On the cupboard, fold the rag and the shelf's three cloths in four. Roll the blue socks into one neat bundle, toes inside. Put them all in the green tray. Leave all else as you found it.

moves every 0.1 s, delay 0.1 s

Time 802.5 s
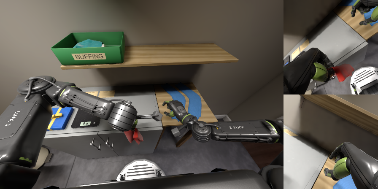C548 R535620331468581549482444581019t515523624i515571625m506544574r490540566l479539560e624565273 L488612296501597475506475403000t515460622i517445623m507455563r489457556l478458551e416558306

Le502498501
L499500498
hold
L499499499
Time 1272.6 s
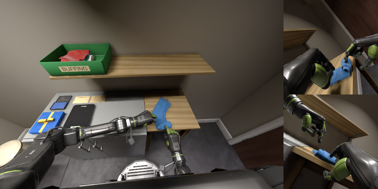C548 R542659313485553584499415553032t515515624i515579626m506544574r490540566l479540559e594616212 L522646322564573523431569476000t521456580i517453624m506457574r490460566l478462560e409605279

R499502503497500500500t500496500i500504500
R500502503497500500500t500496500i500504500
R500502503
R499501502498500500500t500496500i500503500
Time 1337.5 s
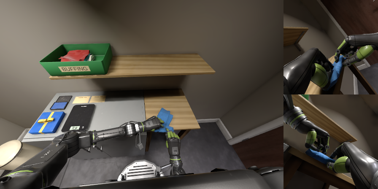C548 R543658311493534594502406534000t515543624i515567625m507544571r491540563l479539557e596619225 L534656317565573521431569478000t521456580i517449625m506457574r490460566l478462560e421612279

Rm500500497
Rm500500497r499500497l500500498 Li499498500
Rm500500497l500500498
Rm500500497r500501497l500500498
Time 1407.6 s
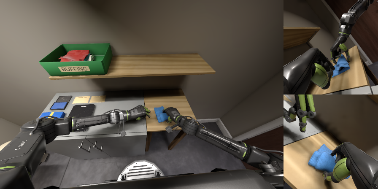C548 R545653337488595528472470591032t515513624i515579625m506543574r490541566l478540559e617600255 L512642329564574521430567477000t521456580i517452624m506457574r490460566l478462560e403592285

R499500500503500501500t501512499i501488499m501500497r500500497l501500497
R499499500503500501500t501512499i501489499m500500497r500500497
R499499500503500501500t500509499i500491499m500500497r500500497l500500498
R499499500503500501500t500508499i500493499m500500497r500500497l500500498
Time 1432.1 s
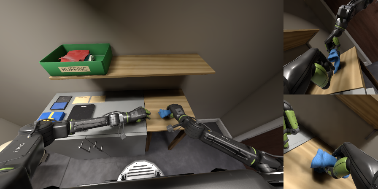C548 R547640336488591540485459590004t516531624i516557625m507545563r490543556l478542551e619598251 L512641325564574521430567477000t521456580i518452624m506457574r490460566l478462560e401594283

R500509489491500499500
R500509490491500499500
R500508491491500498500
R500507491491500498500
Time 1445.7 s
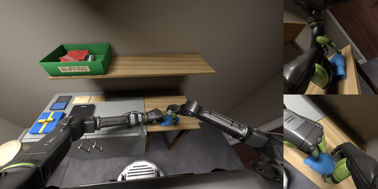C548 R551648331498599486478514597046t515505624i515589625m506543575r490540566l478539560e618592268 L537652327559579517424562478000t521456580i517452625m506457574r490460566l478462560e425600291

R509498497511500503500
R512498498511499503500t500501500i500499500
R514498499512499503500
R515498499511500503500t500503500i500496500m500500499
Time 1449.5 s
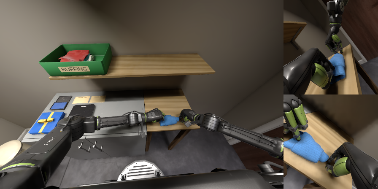C548 R571653330490599506485492599000t515537624i516555624m506543574r490540566l479539559e629578252 L537652327559579517424562478000t521456580i517452625m506457574r490460566l478462560e425600291

R495499498t500508498i501493498m500500497r500500497l500500497
R495499498t501509497i502492497r500500497
R496499499t499497501i499505501m500500502r500500502l500500502
R496499499r500500502l500500502
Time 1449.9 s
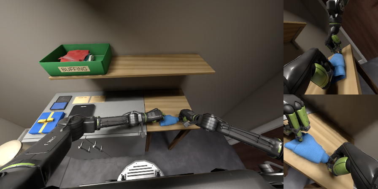C548 R570653330490599506485492599000t515541623i517552624m506544571r490540563l479539557e629579252 L537652327559579517424562478000t521456580i517452625m506457574r490460566l478462560e425600291

R495499499r500500502l500500502
R495499498r500500501e499500504
R495499498e499500504
R495498499e499502502
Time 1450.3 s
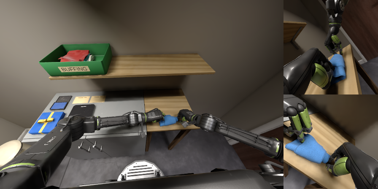C548 R568654330491599506485492599000t515537624i516557625m506544575r490540566l479539559e628580253 L537652327559579517424562478000t521456580i517452625m506457574r490460566l478462560e425600291

R495498499e499503501
R496499498e499503500
R496499498
R496499499
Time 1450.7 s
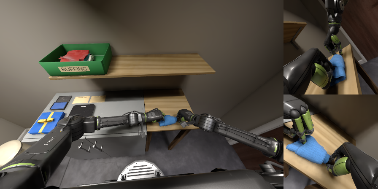C548 R566653329490599506485492599000t515537624i516557625m506544575r490540566l479539559e628581254 L537652327559579517424562478000t521456580i517452625m506457574r490460566l478462560e425600291

R497498499
hold
Ri500500501
R499499499
hold
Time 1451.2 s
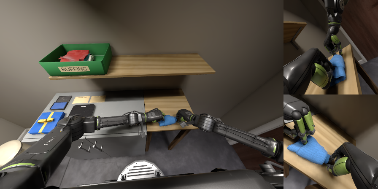C548 R565653329491599506485492599000t515537624i516557626m506544575r490540566l479539559e628581254 L537652327559579517424562478000t521456580i517452625m506457574r490460566l478462560e425600291

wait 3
Ri500500499
R498499499499500500500 L500500499
R498499498 L500501499
L500502499500501500500
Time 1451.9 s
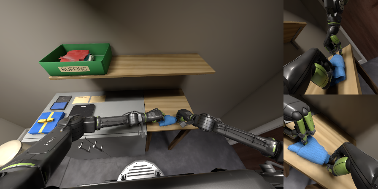C548 R565653329490599505485493599000t515537624i516557625m506544575r490540566l479539559e627582254 L537652327559579517424562478000t521456580i517452625m506457574r490460566l478462560e425600291

L499502500
L500502500
R498499498
R497499498
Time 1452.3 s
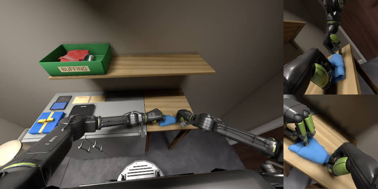C548 R565653329490599505485493599000t515537624i516557625m506544575r490540566l479539559e627582254 L537653328559579516424562478000t521456580i517452625m506457574r490460566l478462560e426600292

R497499499 L499500499
R496498499i500500501
R496499498
R496499499
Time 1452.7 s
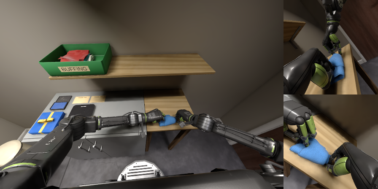C548 R564653329490599505485493599000t515537624i516557626m506544575r490540566l479539559e627582254 L537654328559579516424562479000t521456580i517452625m506457574r490460566l478462560e426600292

R496499499
R495498498
R495499498
R496499499
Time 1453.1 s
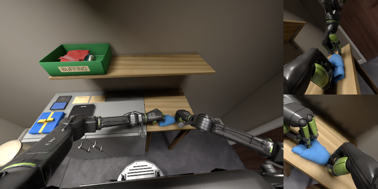C548 R562653328490599505485493599000t515537624i516557626m506544575r490540566l479539559e627584254 L537654328559579516424561478000t521456580i517452624m506457574r490460566l478462560e426600292

R496499499i500500499
R495499499
R496499499
R497498499
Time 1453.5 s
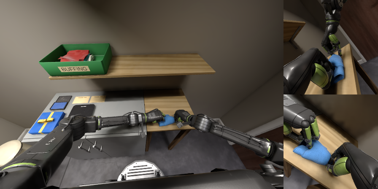C548 R561654328490599505485493599000t515537624i516556625m506544575r490540566l479539559e626585254 L537654328559579516424561478000t521456580i517453624m506457574r490460566l478462560e426600292

R497498499i500501500
hold
hold
Rt500502499i500498499m500500499 Li500498500
Rt501507498i501494498m500500497r500500498l500500498
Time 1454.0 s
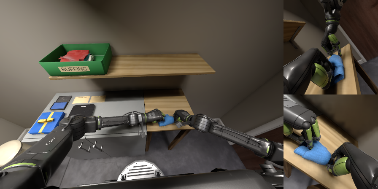C548 R560653328490599505485493599000t515537624i516557625m506544575r490540566l479539559e626586255 L537654328559579516424561478000t521456580i517453624m506457574r490460566l478462560e426600292

Rt501510497i501491497r500500497l501500497
Rm500500497r500500497 Li500501500
Rm500500497r500500497l501501497
Rm500500497r500500497 Li500503499
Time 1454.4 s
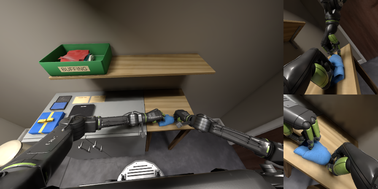C548 R560653328490599505485493599000t515540623i516554624m506544572r490540564l479539557e626586255 L537654328559579516424561478000t521456580i517452624m506457574r490460566l478462560e426600292

Rt501506498i501494498m500500497r500500497l500500498 Li500503499
Ri501495498m500500497r500500497l500500498
Rt501505499i501496499m500500497l500501498 Li500502499
Rt501504499m500500497r500501498l500501498 Li500501500
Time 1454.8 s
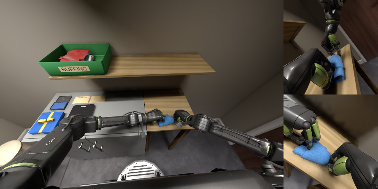C548 R560653328490599505485493599000t515540623i516554624m506544568r490540560l479540554e626586255 L537654328559579516424562478000t521456580i518456623m506457574r490460566l478462560e426600292

Ri501497499m500500497l500501499
Rt501503499i500498499m500500499r499502499
Rt500501500i499499500m500500501r499501500l500500501 Li500500499
Ri499500500m500500503r500500502l500499502 Li500500499
R500499499m500500503r500500503l501499503 Li500498500
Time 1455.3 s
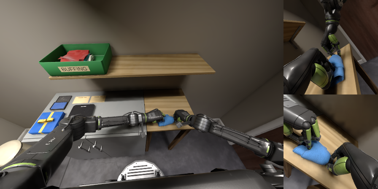C548 R560653328490599505485493599000t515540624i516555624m507544565r490542558l478541552e626586255 L537654328559579516424561478000t521456580i518456623m506457574r490460566l478462560e426600292

R502499499t501500500m500500503r500500503 Li499496501
R504499500t500499500m500500503r500500502l500500502 Li499495501
R505499501i500501500m500500503r500499502l500500502
R507498502r500499502 Li499495501
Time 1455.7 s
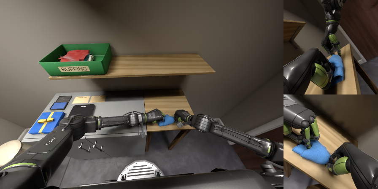C548 R561653329490599505485493599000t515540624i516555625m507544569r490541561l479540555e626585254 L537654328559579516424561478000t521457580i518456623m506457574r490460566l478462560e426600292

R509498502m500500502l500499502 Li500498500
R509499502t500502500i500498500 Li500497500
R508499502t500503499i500497499m500500499r500500499l500500499 Li500498501
R506498501t500497501i500501501m500500502r500500502l501500502
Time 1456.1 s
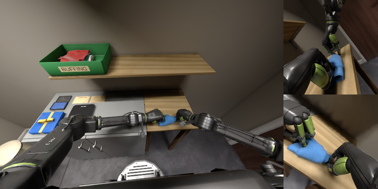C548 R565653330490599505485493599000t515540624i516555625m507544572r490540563l478539558e627582254 L537654328559579516424561478000t521457580i518455623m506457574r490460566l478462560e426600292

R506498501
Rl500500502 Li499498501
Ri500501500m500500501r500500501
R499499499t500499500r500500501 Li500499500
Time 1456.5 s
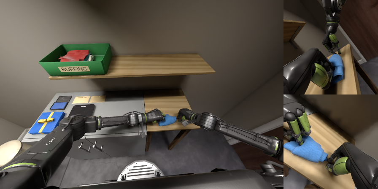C548 R568653331490599505485493599000t515537625i516556626m507544573r490540565l479539559e628580254 L537654328559579516424562478000t521456580i518453624m506457574r490460566l478462560e426600292

hold
Rt500500499i500499500
R499500499t500501500i500499500 Li500498501
R500501500t500502500
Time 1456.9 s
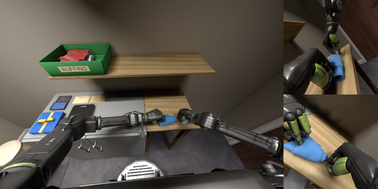C548 R568653331490599505485493599000t515537624i516556625m507544574r490540566l478539559e628580254 L537654328559579516424562478000t521456580i518454624m506457574r490460566l478462560e426600292

R500502501t501507498i501495498m500500499r500500499l501500499
R500503501t500505500i500495500m500500501r500500501l501500500 Li499499500
R500503501i500497501r500500501
R501503501t499502500i500497500 L499498499
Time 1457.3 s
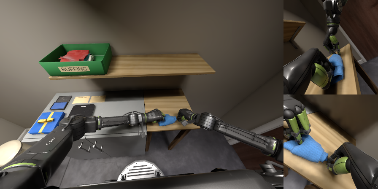C548 R568655331490599505484493599000t515541624i516554626m507544574r490540566l479539559e628581254 L537654328559579516424561478000t521456580i517454624m506457574r490460566l478462560e426600292

R500502501t500505498i501494498m500500499r500500499
R499501501t501509497i502491497m500500497r500500497l500500498 L499498499
R498500500t501506499i501497499 L499498498i500498501
R497499499t500504499i499501500 L499497498
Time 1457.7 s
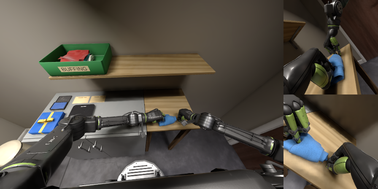C548 R568656332490599505485493599000t515540625i517550625m507544573r490540565l479539558e627582254 L537653328559579516424561478000t521456580i518454624m506457574r490460566l478462560e426600292

R496499498t500503499i499502500m500500501r500500501l500500501 L499496498500500501500
R496498498t501510497i501495498r500500501l500500501 L499494498
R495498498t501515496i502490496m500500498r500501498l500500499 L498493498500500501500
R495499499t501518495i502488495m500500497r500500497l501500497 L498493498
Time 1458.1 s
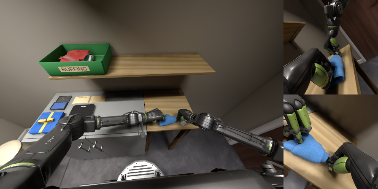C548 R567656332490599505485493599000t515539625i517549625m507544573r490540565l479539558e627583254 L537652327558580516423561478000t521456580i518453624m506457574r490460566l478462560e425600292

R496499499t502518495m500500497r500500497 L498492497500500501500
Ri502489496m500500497r500500497l501501498 L498492497500499502500
Ri502488495m500500497r500500497l500500498 L499491497
Rm500500497r500500497l500500498 L499492497500500501500
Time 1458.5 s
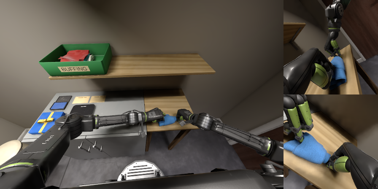C548 R566656332490599505485493599000t514542625i518551626m507544568r490540561l479540555e626584255 L536649326556581517422559478000t521456580i518453624m506457574r490460566l478462560e423598292

Rm500500497r500501497l500500498 L498492497
R499499499m500500497l500501498 L498492497499500501500
Rm500500497 L498492498499500502500
Rm500501498r499501499l500501499 L499493497
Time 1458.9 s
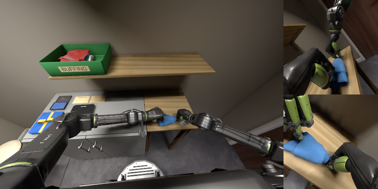C548 R566656332490599505485493599000t514542625i517551626m507544564r490541557l479540552e626584255 L536646325555582516421557477000t521456580i518453624m506457574r490460566l478462560e422597293

Rr499501499l500501499 L499494497
Rl500501499 L498495498
Rr500501499 L499496499500500501500
L499497499
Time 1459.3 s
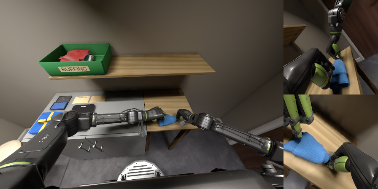C548 R566656332490599505485493599000t514542625i517551626m507545563r490542556l478542551e626584255 L535644325554583516421556477000t521456580i518453624m506457574r490460566l478462560e421595294

Rr500501499
hold
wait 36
L497498499500500501500
L495498498499500502500
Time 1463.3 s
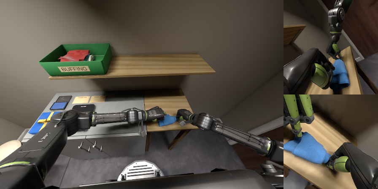C548 R566656332490599505485493599000t514542625i517551626m507545563r490543556l478542551e626584255 L535644325553583515420556477000t521456580i518453624m506457574r490460566l478462560e421595294

L491499498499501504500
L488499498499501506500
L484498498498501508500
L482498497497502510500
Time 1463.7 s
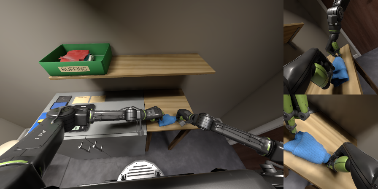C548 R566656332490599505485493599000t514542625i517551626m507545563r490543556l478542551e626584255 L531644324547587513416549477000t521456580i518453624m506457574r490460566l478462560e419590297

L480498498497502511500
L479498497498501511500
L479498497498501511500
L479498497497502511500
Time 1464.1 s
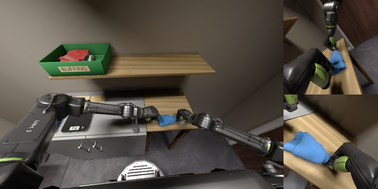C548 R566656332490599505485493599000t514542625i517551626m507545563r490543556l478542551e626584254 L522643323533594509409534478000t521456580i518453624m506457574r490460566l478462560e417575302

L480498497497502511500
L481498498497501511500
L484499498498501509500
L487498498498501507500
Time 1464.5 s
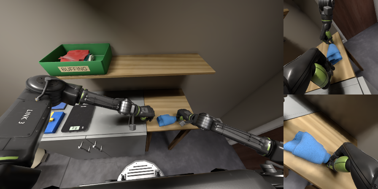C548 R566656332490599505485493599000t514542625i517551626m507545563r490543556l478542551e626584254 L513643322518598504404518479000t521456580i518453624m506457574r490460566l478462560e420558306

L490498498499501505500
L493499498499501504500
L496499498
hold
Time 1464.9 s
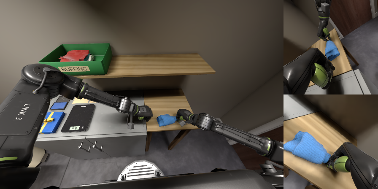C548 R566656332490599505485493599000t514542625i517551626m507545563r490543556l478542551e626584254 L510643321511599502403511480000t521456580i518453624m506457574r490460566l478462560e424549308

L499499499
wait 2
Lt500500501i499498500
Lt500500511i499488503m500500506r500501502
Lt498510531i498469504m499496524r500503516l500502508
Lt494535542i501452502m498465546r498483544l499496531
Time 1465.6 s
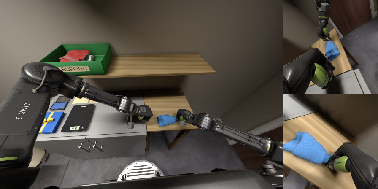C548 R566656332490599505485493599000t514542625i517551626m507545563r490543556l478542551e626584254 L509643321510599502403511480000t521456583i517451625m506457576r490460567l478462560e424548308

Lt495552529i503455497m498441541r497450551l496467546
Li503475497m499447522r498436533l495435531
Lt500522499i503488497m500472503r500459511l496446510
Lt500509498i502492497m500490499r501483499
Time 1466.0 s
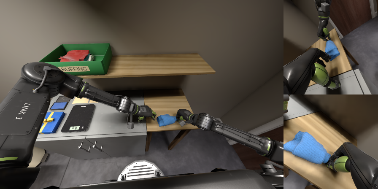C548 R566656332490599505485493599000t514542625i517551626m507545563r490543556l478542551e626584254 L509643321510599502403511480074t515498625i518405627m504412625r487428620l477443605e424548308

Lr500491498l499490495
hold
Ll499495497
hold
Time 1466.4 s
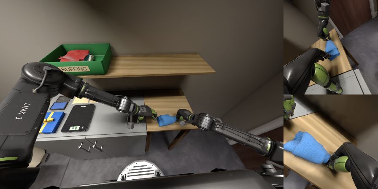C548 R566656332490599505485493599000t514542625i517551626m507545563r490543556l478542551e626584254 L509643321510599502403511480096t515512623i520399626m504394625r488395622l473399604e424548308

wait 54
L500501499
L500503498500500501500
L500505498500500502500
L501507498500500503500
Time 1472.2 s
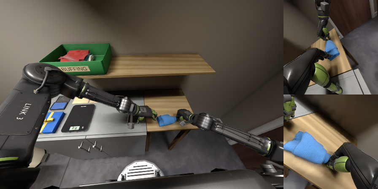C548 R566656332490599505485493599000t514542625i517551626m507545563r490543556l478542551e626584254 L510644321510599502403510480096t515512623i521399626m504394625r488394621l472399604e425548308

L501509498500500504500
L501510498500500504500
L501511498500500504500
L501511498500501504500
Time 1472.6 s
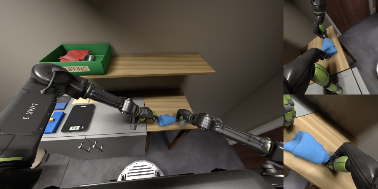C548 R566656332490599505485493599000t514542625i517551626m507545563r490543556l478542551e626584254 L510648321504600501402504480096t515512623i521399626m504394625r488394621l472399604e429550309

R498499499501500500500 L501510498499501504500
L501509499499500504500e513503502
L502507498e506506501
L501505498500500501500e503507501
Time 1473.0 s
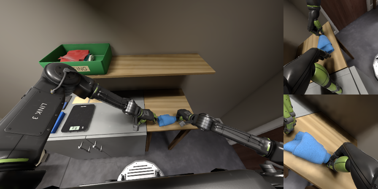C548 R566656332490599506485493599000t514542625i517551626m507545563r490543556l478542551e626584254 L511653320498600500402498481096t515512623i521399626m504394625r488394621l472399604e435550310

L501503499
L502502500
L503501499e500506500
L502500499
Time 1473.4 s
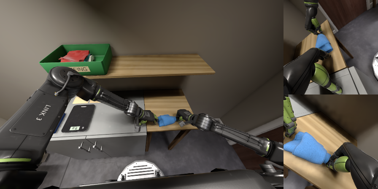C548 R566657332490599506485493599000t514542625i517551626m507545563r490543556l478542551e626585254 L512656320497600499402497481096t515512623i521399626m504394625r488394621l472399604e436553310

L502500498
L503499499e501505500
L502500499e501506500
L502499500e501505500
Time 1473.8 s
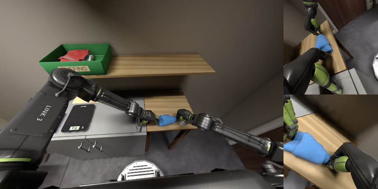C548 R566656332490599506485493599000t514542625i517552626m507545563r490543556l478542551e626584254 L513656320497600499402497481096t515512623i521399626m504394625r488394621l472399604e436555310

L503499499e501505500
R498498498 L503499499e501505500
R497498498 L503499499e501505500
L502499499e499506499
